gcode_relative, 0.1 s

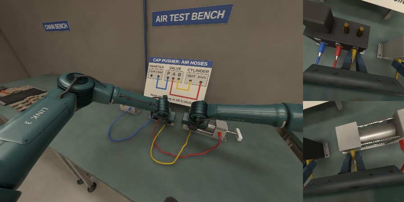R 552 -142 58, 48 -13 -87, -26 -97 0, 14. L 589 -2 56, 57 -14 -81, -25 -97 -1, 14. Base. Camera 115 15 472, 84 13 -52, 16 -99 0

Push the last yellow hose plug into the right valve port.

T1 G91 G1 X0.0 Y0.0 Z0.0 A0.0 B0.0 C0.0 S0.4
T2 G91 G1 X0.0 Y0.0 Z0.0 A0.0 B0.0 C0.0 S0.2
